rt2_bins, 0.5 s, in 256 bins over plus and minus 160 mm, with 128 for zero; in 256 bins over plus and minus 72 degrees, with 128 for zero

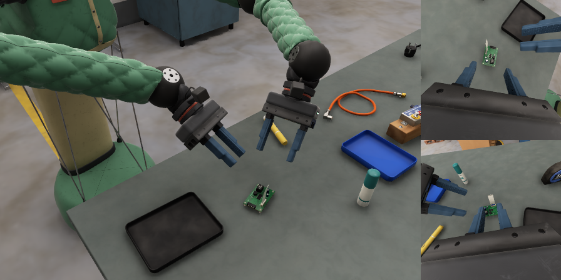R 954 -139 116, 83 13 -54, 16 -99 0, 27. L 1000 -50 96, 11 -64 -76, -99 -16 0, 62. Camera 1306 -580 637, -53 55 -65, 74 68 -2

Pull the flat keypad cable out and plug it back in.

0 126 128 131 128 128 128 193 127 136 148 128 128 128 112
